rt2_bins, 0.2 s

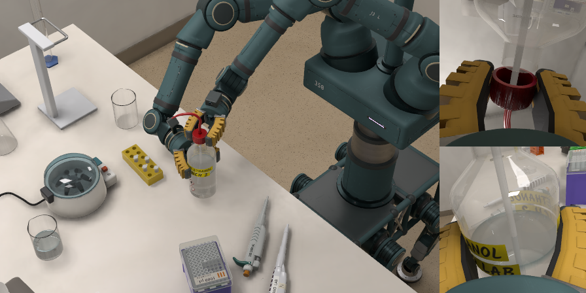R 658 -89 997, 7 100 0, 100 -7 0, 67. L 657 -91 1098, 91 40 -11, -41 91 -1, 34. Camera 1452 915 2375, -45 -53 -72, -75 66 -2

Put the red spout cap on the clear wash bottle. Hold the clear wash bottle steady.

0 128 128 128 128 128 128 73 128 128 126 129 128 130 247
